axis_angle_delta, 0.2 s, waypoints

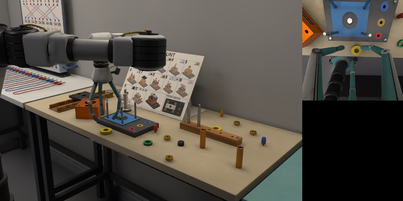R 314 -331 65, 0 0 -100, -82 -58 0, 62, tips 0 -37 199, 32 19 200, -32 18 200. Base. Camera -829 -868 532, 91 27 -31, 28 -96 -1

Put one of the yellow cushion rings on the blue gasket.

position: -1.2 -0.8 -1.2; rotation: 0.02 0.01 1.00 3.0; gripper: 6.2; thumb: 0.0 0.0 0.0; index: 0.0 0.0 0.0; middle: 0.0 0.0 0.0
base: 0.0 0.0 0.0
